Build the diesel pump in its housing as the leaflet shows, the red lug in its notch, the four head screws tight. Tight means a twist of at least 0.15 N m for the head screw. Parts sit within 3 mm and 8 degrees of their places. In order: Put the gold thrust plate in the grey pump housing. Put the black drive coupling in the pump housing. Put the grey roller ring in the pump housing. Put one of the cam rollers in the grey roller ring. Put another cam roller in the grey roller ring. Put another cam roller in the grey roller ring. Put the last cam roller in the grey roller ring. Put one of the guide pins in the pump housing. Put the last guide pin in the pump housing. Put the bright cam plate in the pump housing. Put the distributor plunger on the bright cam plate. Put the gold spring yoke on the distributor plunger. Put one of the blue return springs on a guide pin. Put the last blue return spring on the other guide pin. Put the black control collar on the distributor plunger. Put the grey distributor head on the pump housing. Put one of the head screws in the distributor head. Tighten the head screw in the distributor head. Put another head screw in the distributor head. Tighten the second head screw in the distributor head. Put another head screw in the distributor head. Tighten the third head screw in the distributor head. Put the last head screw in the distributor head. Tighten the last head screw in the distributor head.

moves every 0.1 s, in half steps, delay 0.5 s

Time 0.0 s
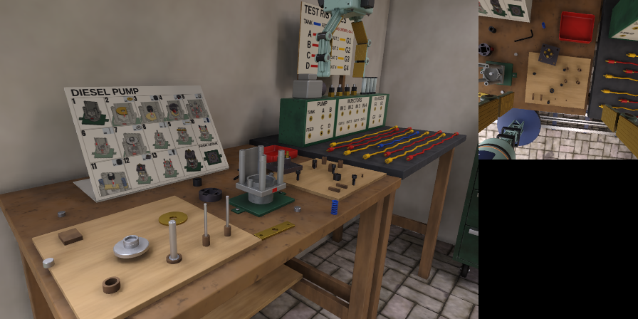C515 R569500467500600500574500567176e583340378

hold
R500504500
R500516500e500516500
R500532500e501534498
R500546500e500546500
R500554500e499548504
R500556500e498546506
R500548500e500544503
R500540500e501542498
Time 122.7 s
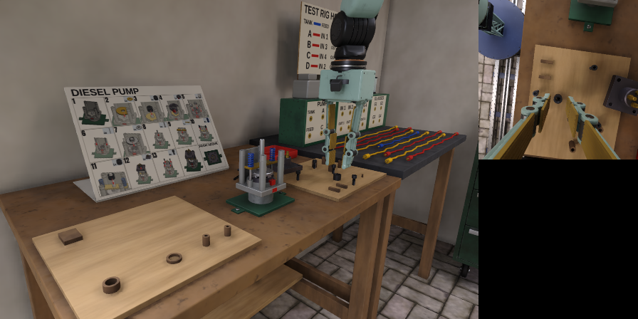C515 R569556457499600500431500573036e581374391

R500526503
R500518500
R500508500
hold
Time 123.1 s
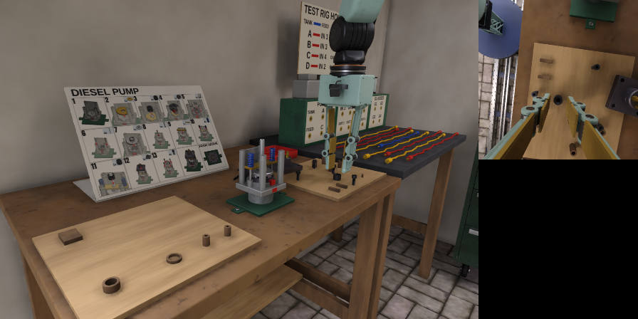C515 R569560457500600500431500573036e580375393

hold
R500500500500498500476
hold
R500500500500500500500
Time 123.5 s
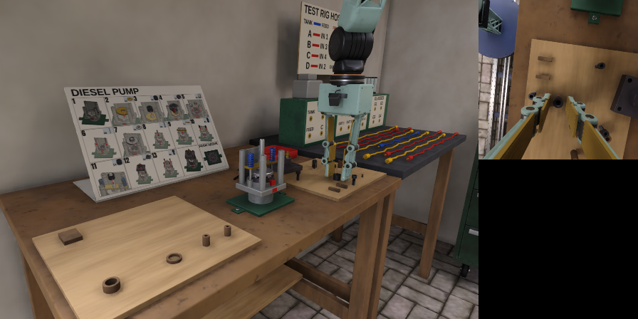C515 R569565457500600500431500573036e579379398

hold
hold
hold
hold
hold
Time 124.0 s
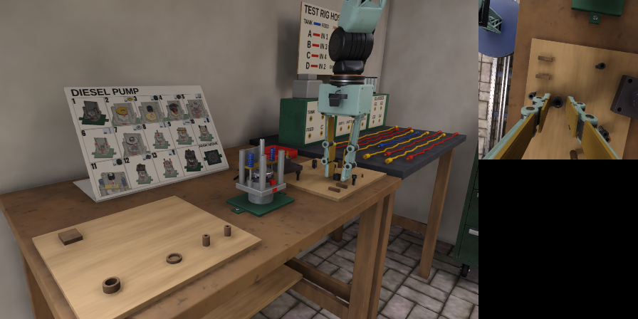C515 R569565457500600500430500572036e579379398

R498482499
R495458496
R479428485
R460412474
R436408459
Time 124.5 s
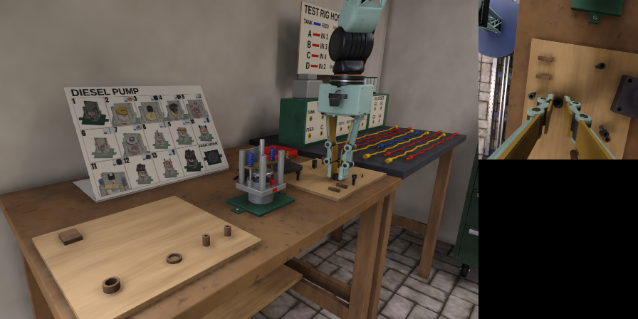C515 R569565457500600500431500572020e579379398

R419418449
R404432441
R401440436
R397448434
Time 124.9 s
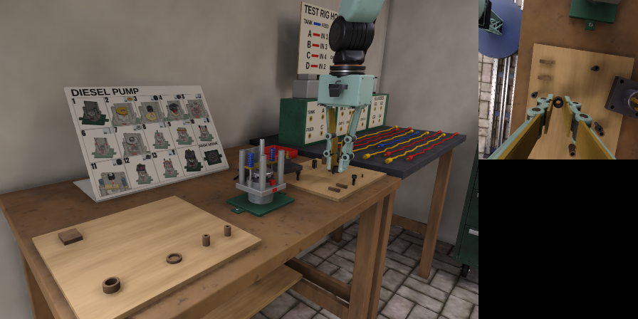C515 R567557456499600501431499572020e579374391

R396454432
R394462431
R396470432
R404480438
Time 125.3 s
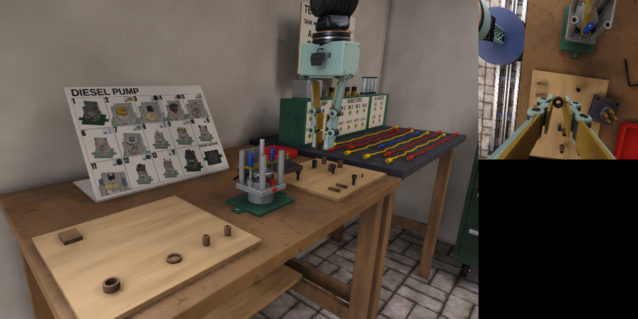C515 R551539446501600502431499572020e573364372

R419488449
R446502466
R470512481
R489512492
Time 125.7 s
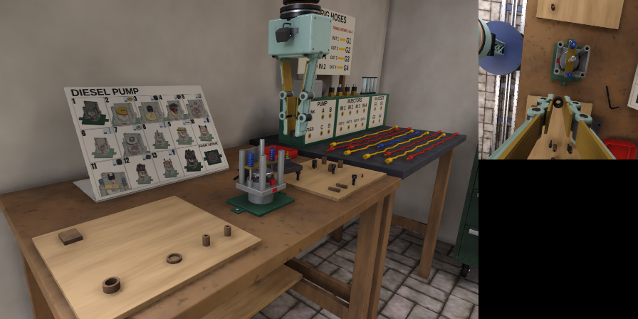C515 R529528432502600502431500572020e566359357

hold
hold
hold
hold
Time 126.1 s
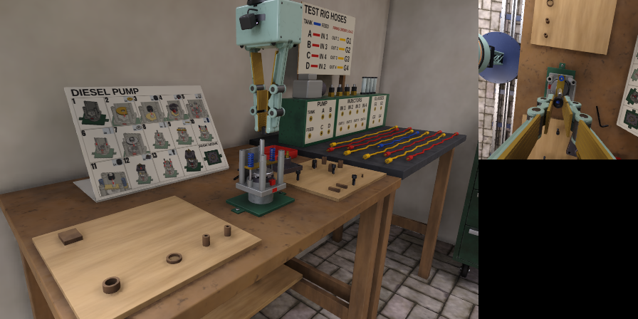C515 R512525421502600502431500572020e560358351

R500502503
hold
R500504503
R502506501
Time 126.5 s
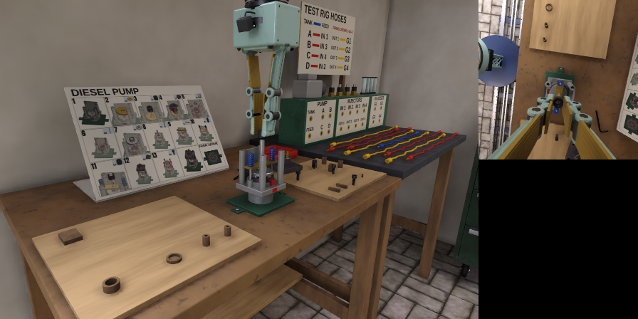C515 R511527420500600500431500572020e560359352

R502508501
R500508500
R500508500
R500508500
hold
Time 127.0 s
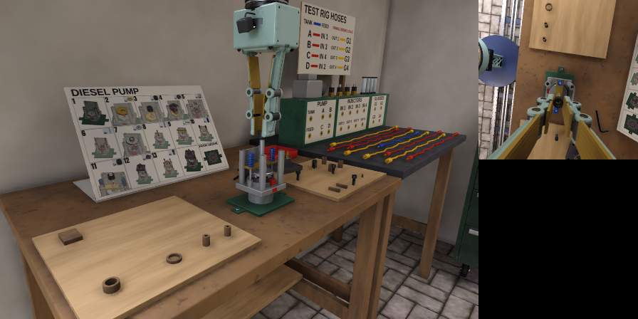C515 R511527420500600500431500572020e560359353

R500502500
hold
hold
R500518500
